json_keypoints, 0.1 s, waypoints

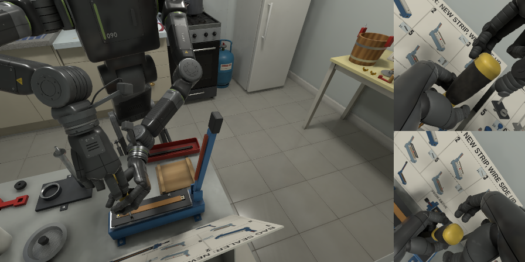R 551 -206 273, -16 -6 -98, 98 6 -17, 57, tips 15 11 124, 24 83 125, 7 83 125, -10 40 66, -21 39 59. L 564 -233 191, 40 -90 -17, -92 -40 0, 8, tips 15 -35 124, 24 -59 126, 6 -58 125, -10 -40 66, -21 -39 60. Base. Camera 877 -176 659, -63 38 -68, 52 85 -1
{"right": {"points": [570.7, -198.8, 391.4, 513.1, -208.5, 279.6, 589.2, -203.7, 266.7], "thumb": [14.9, 10.5, 124.1], "index": [23.9, 82.7, 125.1], "middle": [6.6, 83.1, 124.8], "ring": [-9.6, 40.2, 65.6], "little": [-21.5, 39.3, 59.2]}, "left": {"points": [516.6, -124.5, 211.8, 551.2, -238.4, 191.0, 577.2, -226.9, 191.0], "thumb": [15.3, -35.1, 124.3], "index": [24.0, -58.5, 125.8], "middle": [6.3, -58.4, 124.9], "ring": [-9.7, -39.9, 66.2], "little": [-21.4, -39.2, 59.5]}, "base": [0.0, 0.0, 0.000]}

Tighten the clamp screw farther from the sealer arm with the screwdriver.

{"right": {"points": [566.7, -187.5, 390.7, 522.2, -230.8, 280.9, 580.9, -181.8, 265.5], "thumb": [14.4, 10.4, 124.0], "index": [23.8, 82.8, 124.9], "middle": [6.7, 83.2, 124.9], "ring": [-9.6, 40.3, 65.3], "little": [-21.4, 39.9, 58.4]}, "left": {"points": [516.6, -124.4, 211.8, 551.6, -238.2, 191.5, 576.6, -227.2, 191.5], "thumb": [15.5, -35.1, 124.2], "index": [23.8, -57.8, 125.3], "middle": [6.3, -58.6, 124.9], "ring": [-9.8, -39.9, 65.7], "little": [-20.9, -39.2, 58.6]}, "base": [0.9, -0.2, 0.000]}
